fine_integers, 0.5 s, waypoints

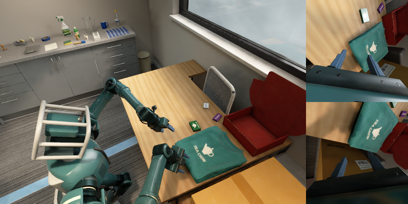R 526 -166 1000, 54 1 -84, 64 65 42, 63. L 522 60 1003, 54 0 -84, 70 -56 44, 63. Base. Camera 307 -553 1820, 17 72 -67, 95 -30 -8
52586,-16614,100032,10929,23660,3279,6330,52169,6015,100335,24662,12999,7188,6329,0,0,0

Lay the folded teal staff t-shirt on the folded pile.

51994,-16130,103304,7210,25710,2045,7938,51926,6651,103593,27592,8853,6800,7937,9,0,0
